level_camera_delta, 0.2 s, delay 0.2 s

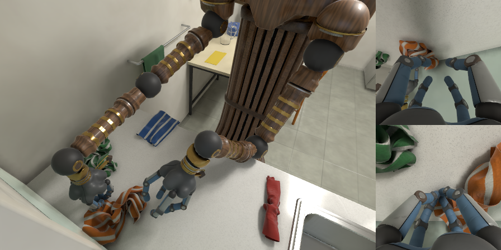R -351 770 290, 0 100 0, 26 0 -96, 2, tips 0 -7 179, 16 -1 181, 0 14 180, -14 -2 181. L -102 662 232, -58 74 -34, 81 47 -34, 56, tips 0 38 179, 38 0 178, 0 -37 179, -37 0 179. Camera 1701, 0 75 67, 100 0 0

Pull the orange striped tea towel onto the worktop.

R501485505496500503498t500513491i475501485m500476486r526502484 L500500500500500500499t500500500i500500500m500500500r500500500
